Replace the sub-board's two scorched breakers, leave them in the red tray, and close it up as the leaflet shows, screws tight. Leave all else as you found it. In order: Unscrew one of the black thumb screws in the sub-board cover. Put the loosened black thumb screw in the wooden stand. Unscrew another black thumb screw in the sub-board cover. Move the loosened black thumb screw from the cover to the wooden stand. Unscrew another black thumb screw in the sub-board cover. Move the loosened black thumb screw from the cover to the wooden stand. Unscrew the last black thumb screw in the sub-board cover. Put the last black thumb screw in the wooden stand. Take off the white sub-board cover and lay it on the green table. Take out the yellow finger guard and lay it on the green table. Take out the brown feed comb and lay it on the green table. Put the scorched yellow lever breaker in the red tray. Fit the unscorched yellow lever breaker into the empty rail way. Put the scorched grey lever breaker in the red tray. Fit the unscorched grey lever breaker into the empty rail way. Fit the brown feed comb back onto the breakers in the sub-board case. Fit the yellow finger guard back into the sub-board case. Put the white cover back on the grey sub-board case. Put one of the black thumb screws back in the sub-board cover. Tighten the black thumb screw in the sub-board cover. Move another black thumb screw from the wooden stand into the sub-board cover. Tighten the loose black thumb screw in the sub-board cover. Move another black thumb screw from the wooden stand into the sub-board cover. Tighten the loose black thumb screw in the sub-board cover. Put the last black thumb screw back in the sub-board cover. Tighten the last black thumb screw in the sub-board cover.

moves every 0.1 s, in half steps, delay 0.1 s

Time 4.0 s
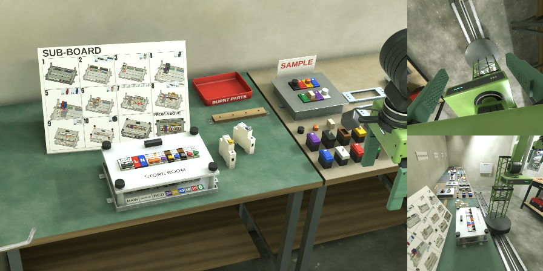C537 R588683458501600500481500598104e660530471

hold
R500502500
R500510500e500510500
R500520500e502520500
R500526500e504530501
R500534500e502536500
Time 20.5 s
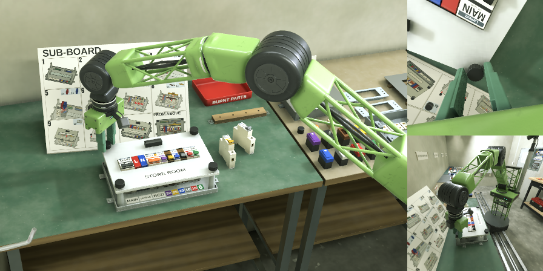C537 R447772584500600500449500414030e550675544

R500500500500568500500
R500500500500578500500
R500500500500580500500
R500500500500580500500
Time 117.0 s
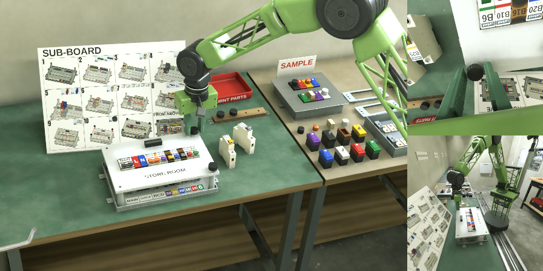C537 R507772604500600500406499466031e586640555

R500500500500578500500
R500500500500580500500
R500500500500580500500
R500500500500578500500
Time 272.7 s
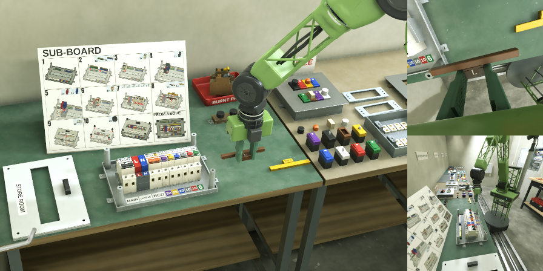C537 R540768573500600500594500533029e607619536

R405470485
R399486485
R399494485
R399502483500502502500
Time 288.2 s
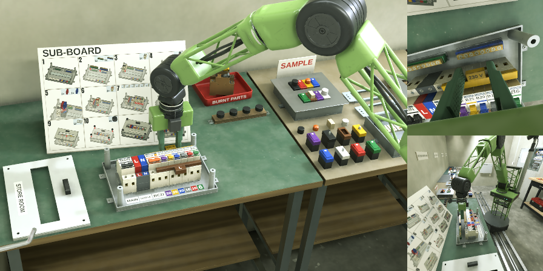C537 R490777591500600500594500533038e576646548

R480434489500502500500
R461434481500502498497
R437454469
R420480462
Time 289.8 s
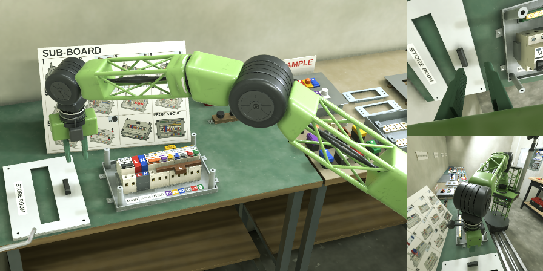C537 R429767561500600500595500532032e539686531

R479570491
R493554496
R500528500
hold
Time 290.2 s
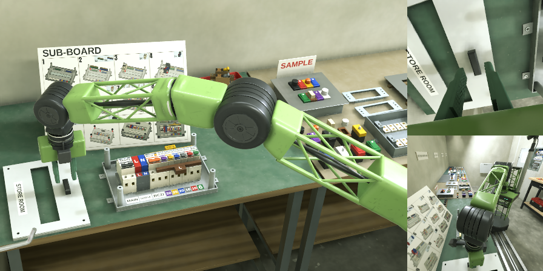C537 R423782559500600500595500532032e533697530

hold
hold
R500514502
R500526502
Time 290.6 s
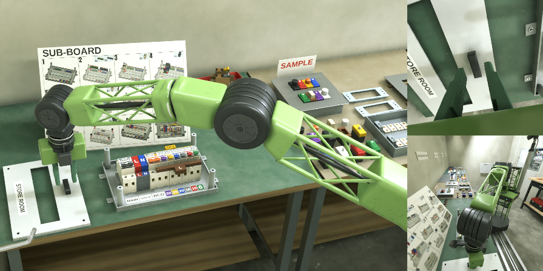C537 R423784559500600500595500532032e533698530

R500532500
R500526500
R500514500
hold
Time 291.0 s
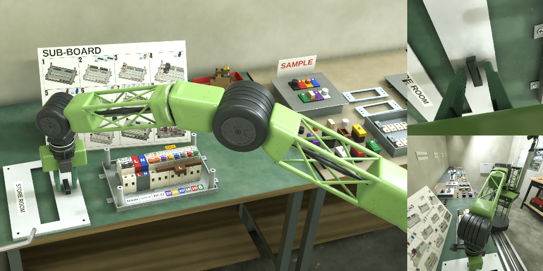C537 R423789559500600500595500532032e532700531

hold
R500502500500498500485
R500502500
hold
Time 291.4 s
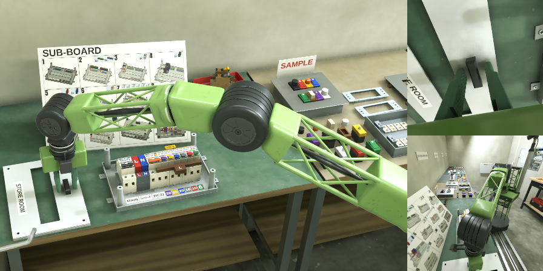C537 R423789559500600500594500533022e532700531

hold
R500500500500500500483
hold
hold
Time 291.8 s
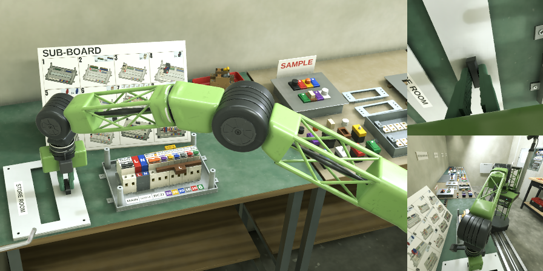C537 R423789559500600500594500533014e532700531

hold
hold
hold
R500472500500492500500
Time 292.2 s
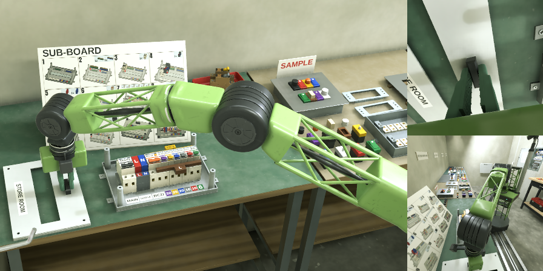C537 R423789559500600500594500533013e532699531

R500442500500480500500
R507416504500468500500
R514406509500460500500
R529404517500456500500
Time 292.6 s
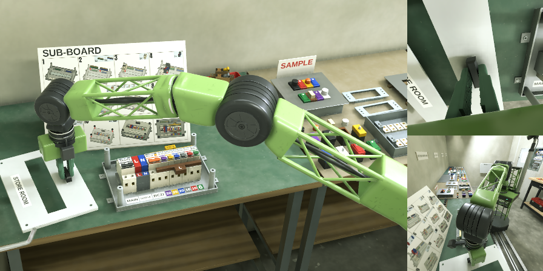C537 R424776559500600500586500550013e534695530

R546414523500452500500
R560430532500452500500
R571442539498456500500
R581458543498458500500
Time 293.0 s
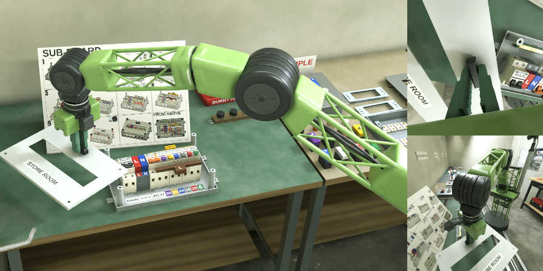C537 R437757567500600500559500581013e547674533

R585468544500460500500
R586470544500460500500
R584472546500460500500
R586474546500460500500
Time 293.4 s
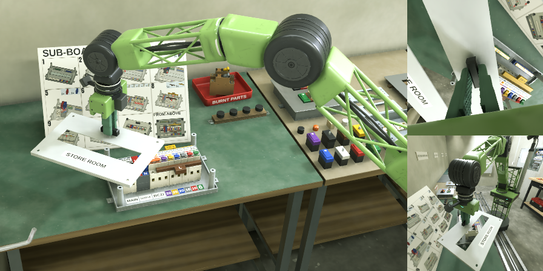C537 R456751577499600500531500595013e561656538

R586482546498458498500
R584504546498450498500
R575530539500444500500
R555558529500446500500
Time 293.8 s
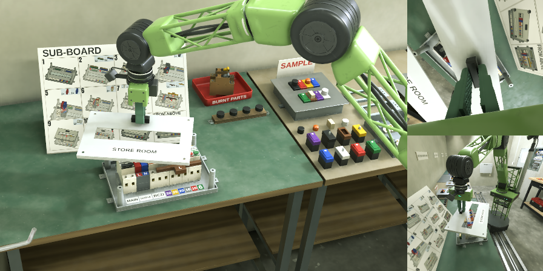C537 R475752587499600500493500600013e573646542

R531574515500452498500
R513570507498468498500
R504546501498484500500
R502532500
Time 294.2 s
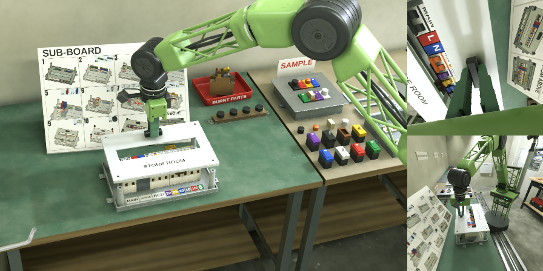C537 R479766589500600500467500595013e572649545

R500528500500498500500
R500516500
hold
hold
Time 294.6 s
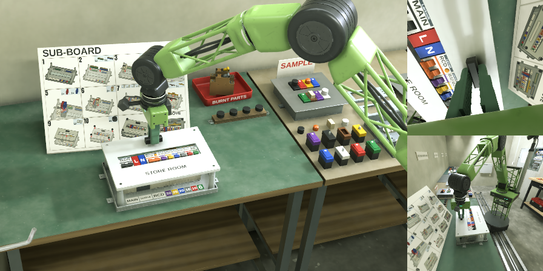C537 R479770589500600500467500594013e570650546

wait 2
R500500500
R498504500
R498508500
R498510500498502502500
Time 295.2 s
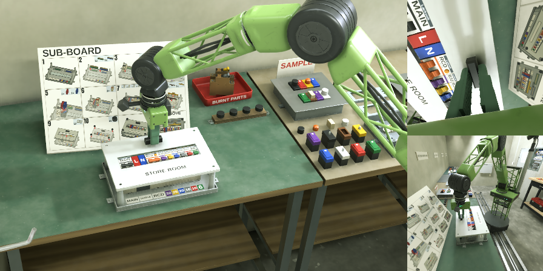C537 R479771589500600500467500594013e570651546

R500510500
R502508500500500500500
R500506500
hold
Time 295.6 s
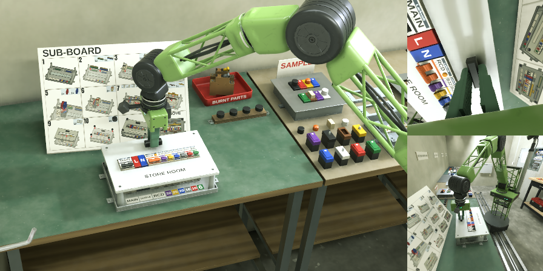C537 R479773589499600500467500594013e569651546

hold
R500500500
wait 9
R500500500500500500517
hold
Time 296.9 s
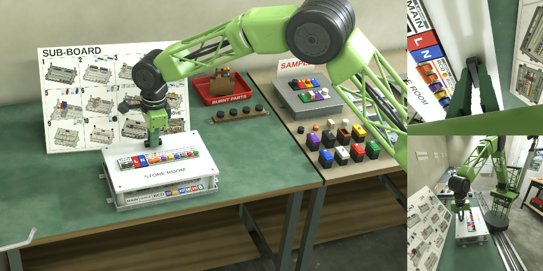C537 R479773589499600499467500594013e570651547

hold
hold
hold
hold
R500474500500498500500
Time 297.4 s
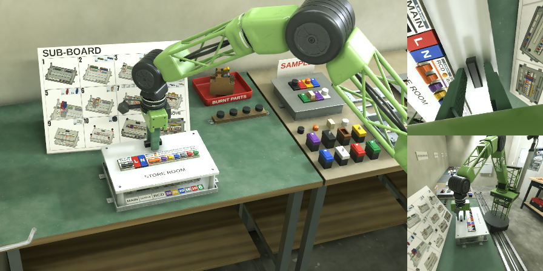C537 R479773589499600499467500594030e570651547

R503446503500496500500
R519426517500490500500
R538430533500482500500
R558456552500480500500
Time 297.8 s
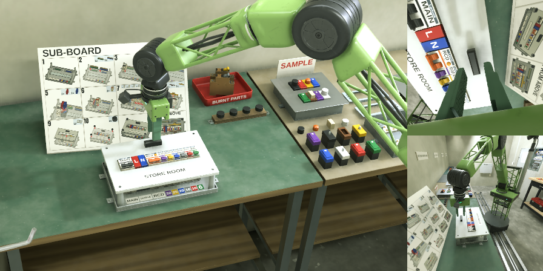C537 R481761592499600499462500592030e576645547

R573484566500482498500
R576504574500482498500
R578508573500482500500
R580510573500484500500
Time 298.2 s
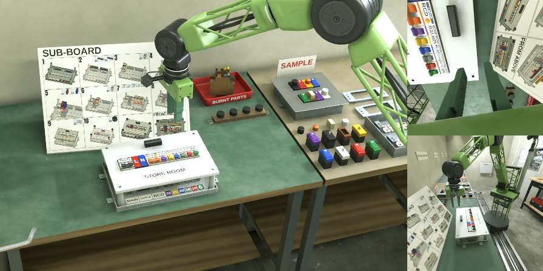C537 R495757604500600500450500587030e584641552

R580510573500484500500
R578508573500484500500
R578510573500484498500
R578512573500482498500
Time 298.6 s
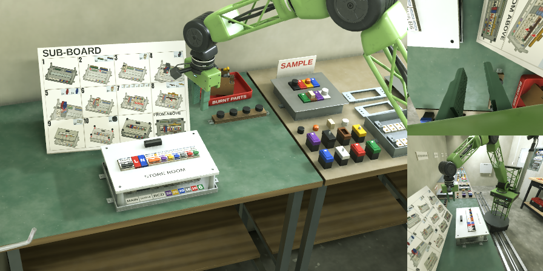C537 R515760623499600499438500579030e595638563

R578508573502482500500
R580508573502484500500
R578512571500484498500
R576520570500482498500
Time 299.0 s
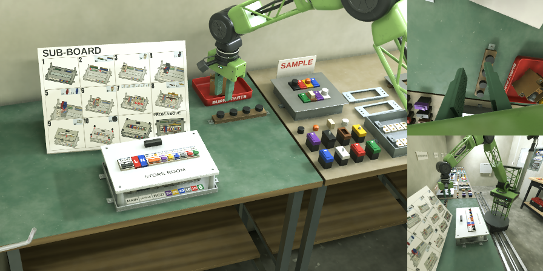C537 R532762639499600500428500570030e604637573

R573532568500482500500
R560556554500480500500
R540578540500480498500
R520576521502486498500
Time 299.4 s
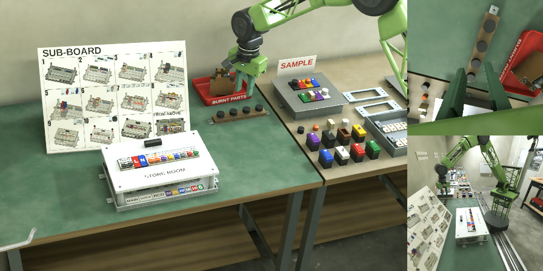C537 R546769651499600499420500560030e608640580

R507560506502492500500
R502530498500496500500
R500510500
R500500500
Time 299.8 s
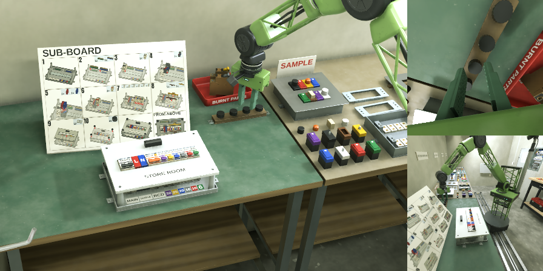C537 R548782654500600500415500553030e606646586

hold
R500502500
R500512500
R500522500
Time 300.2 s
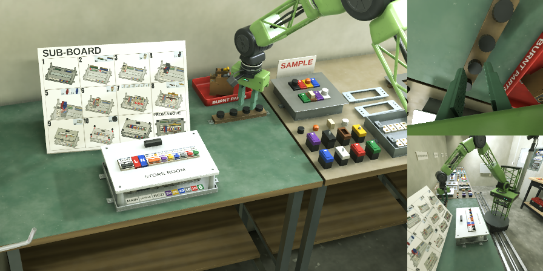C537 R548783654500600500415500553030e606646586

R500524500
R500520500
R500512500
hold
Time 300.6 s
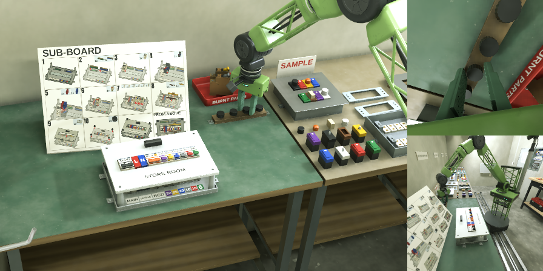C537 R548788654500600500415500553030e605648588

R500500500
R500500500500500500480
hold
R500500500
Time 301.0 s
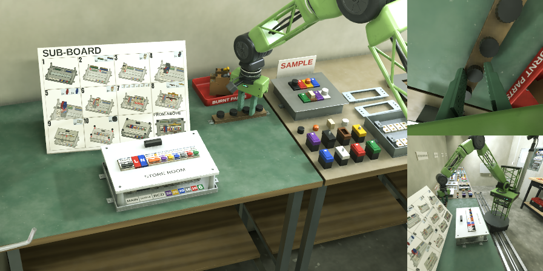C537 R548788654500600500415500553024e605648588

hold
hold
hold
hold
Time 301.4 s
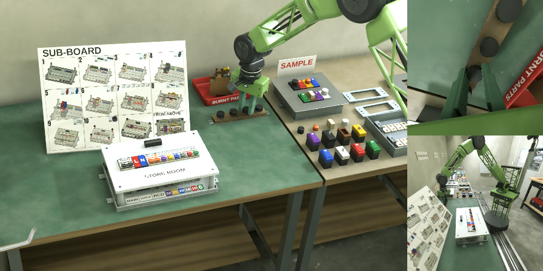C537 R548788654500600500415500553022e605648588

hold
R500486500500498500500
R500468500500494500500
R499442496502484500500
R495424487500472500500
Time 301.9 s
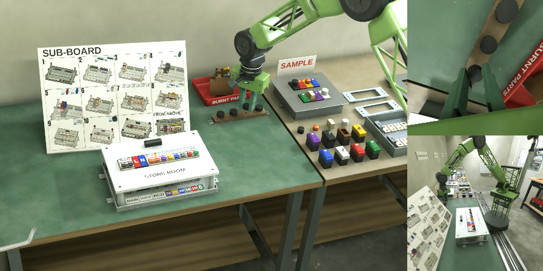C537 R548781654500600500412500548022e607645585

R489416467500462500500
R483424449500456500500
R477440427500456500500
R472460416498458500500
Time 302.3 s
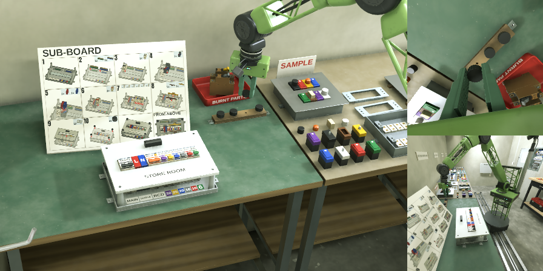C537 R545765643500600501402500518022e610634574

R470476407498460500500
R468486405500464500500
R468490405500466500500
R468492405498464500500
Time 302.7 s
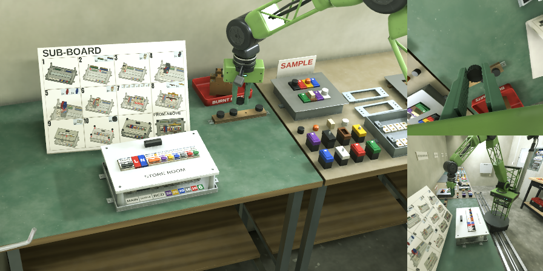C537 R538761622500600501401500489022e608628560

R468490405498464500500
R469490403500464500500
R468492405500464500500
R470490405498466500500
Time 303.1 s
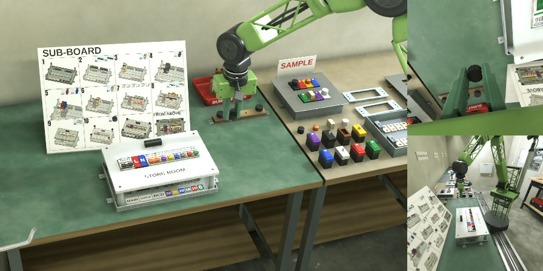C537 R531759600500600501408500462022e606624548

R470490405498466500500
R469492403500464500500
R468494405500464500500
R469504409498462500500
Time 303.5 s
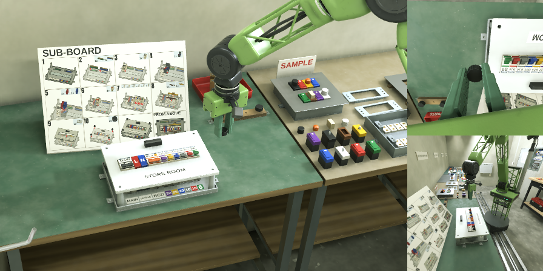C537 R524757579500600501421501438022e603621536

R474534424498458500500
R480558442500458502500
R491560469500470502500
R498544491500486500500
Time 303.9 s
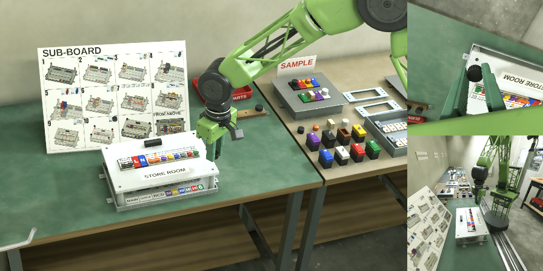C537 R520767566500600500442500418022e597623532

R500524500498494500500
hold
hold
hold
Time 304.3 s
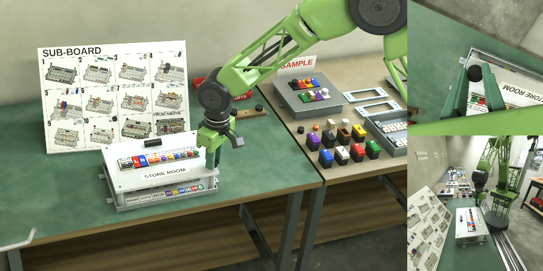C537 R520770566500600499444500417022e595625532

hold
R500502500
R500506500
R502508500
R502508500
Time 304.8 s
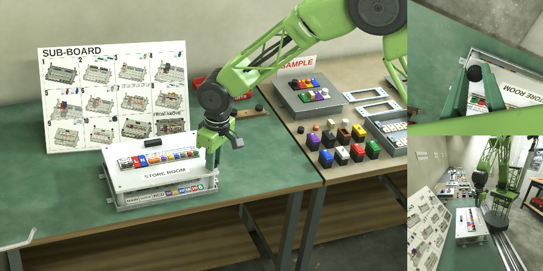C537 R520771566500600499444500417022e594625533

R500508500
R498506500
R500504500
hold
hold
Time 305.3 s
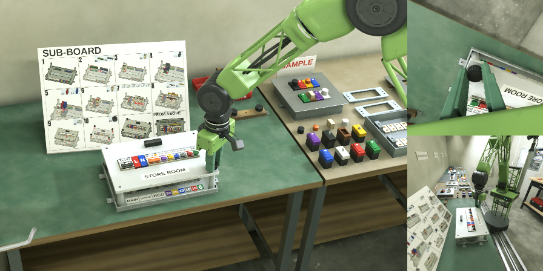C537 R520772566500600500444500417022e594626533

R500502500500534500500
R500502500500568500500
R500502500500580500500
R500502500500580500500
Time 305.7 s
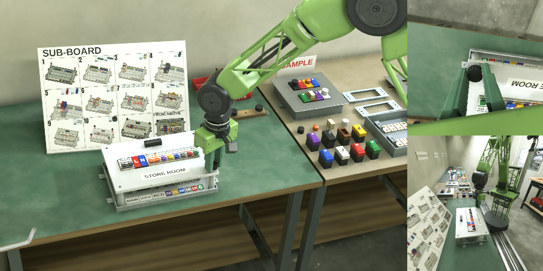C537 R520772566500600500416500446022e594626533

R500502500500580500500
R500502500500580500500
R500504500500580500500
R502504500500582500500
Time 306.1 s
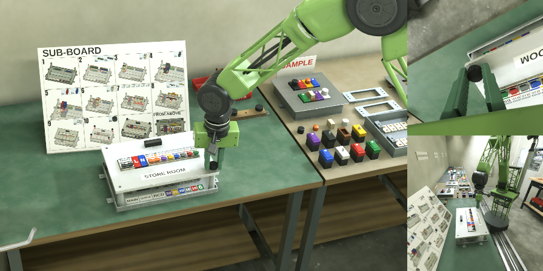C537 R520772566500600500400500503022e594626533

R502504500500582500500
R502504500500580500500
R502504500500580500500
R502504500500580500500
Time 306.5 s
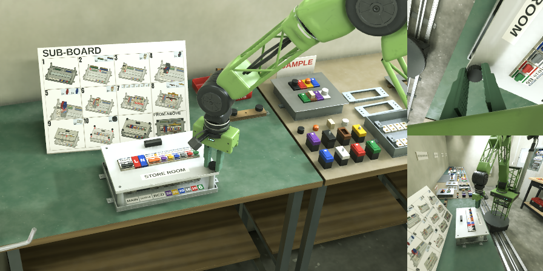C537 R520772566500600500420500560022e594626533

R502504500500580500500
R502504500500580500500
R502504500500582500500
R502504500500582500500
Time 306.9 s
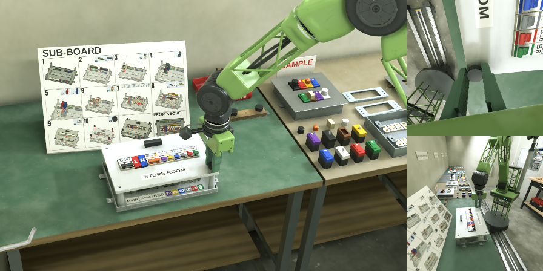C537 R520772566500600500469500595022e594626533

R502504500500580500500
R502504500500580500500
R502504498500580500500
R502504498502580498500
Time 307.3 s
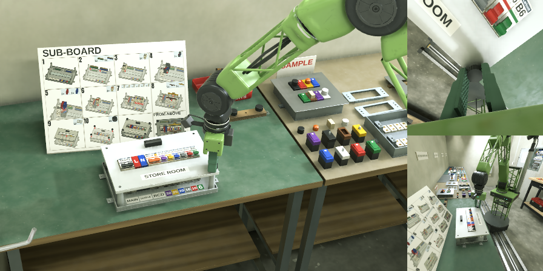C537 R520772566500600500522501598022e594626533

R502504498500580498500
R502504498500580500500
R502504498500582500500
R502504498500582500500
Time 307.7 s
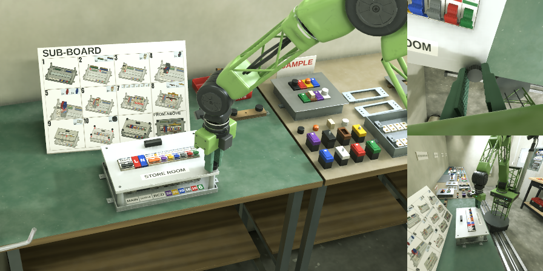C537 R520772566500600500579500562022e594626533

R502504498500580500500
R502504498500580500500
R502504498500580500500
R502504498498580500500
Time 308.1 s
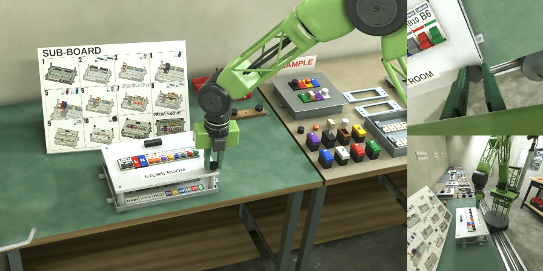C537 R520772566499600500600501506022e594626533

R503504497498580498500
R500504498500580498500
R500504498498580500500
R500504498498580500500
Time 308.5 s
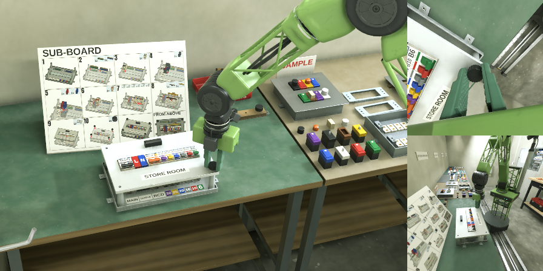C537 R520772566500600500585500448022e594626533

R500504498500582500500
R500504498500582500500
R500504498498580500500
R500504498498580500500
